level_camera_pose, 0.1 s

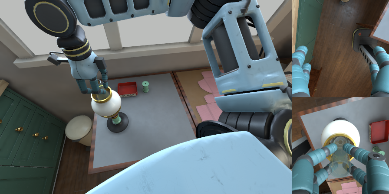R -161 299 239, 0 100 0, 6 0 100, 8, tips 19 -13 130, 19 12 130, -19 12 130, -19 -12 130. L -518 160 -70, 0 100 0, 88 0 47, 112, tips 19 66 131, 19 -66 131, -19 -66 131, -19 66 131. Base. Head -28 56. Camera 621, 0 83 56, 100 0 0
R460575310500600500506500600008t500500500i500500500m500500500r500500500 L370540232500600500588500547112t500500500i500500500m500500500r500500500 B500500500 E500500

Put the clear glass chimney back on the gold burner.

R460577310500600500506500600000t500505498i500490496m500492496r500509496 E501500
